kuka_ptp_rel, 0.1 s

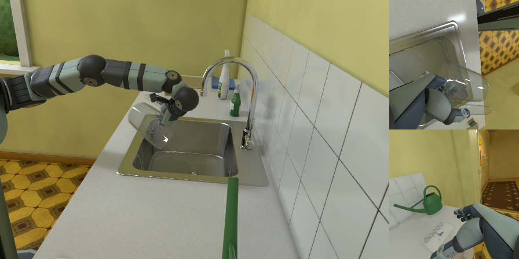R joints 149 42 79 132 65 12 60, 465 -66 1218, 45 74 -50, 85 -53 -3, 81, tips 13 -10 103, 18 89 104, 3 90 105, -11 90 102. L joints 118 19 -51 46 -41 -107 -22, 363 538 1094, -97 24 0, 0 -2 100, 42, tips 13 -12 105, 16 -66 105, 4 -67 105, -11 -70 102. Torso joints 703. Camera 1163 -70 1487, -65 64 -42, 68 73 7

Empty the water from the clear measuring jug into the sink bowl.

L: PTP_REL {A1 -0.06, A2 0.04, A3 0.06, A4 -0.10, A5 0.07, A6 -0.04, A7 -0.03}
L: GRIP(26.6)
